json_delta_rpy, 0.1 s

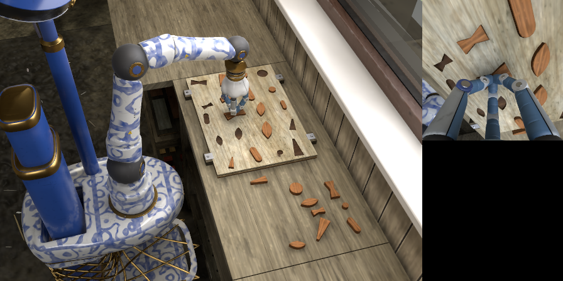R 436 140 840, 1 0 -100, 61 -79 0, 0, tips 0 -6 146, 6 3 146, -5 3 146. Base. Camera 90 -921 1943, 16 64 -75, 97 -25 0

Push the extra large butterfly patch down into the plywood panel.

{"arm": {"grip": 0.09}}
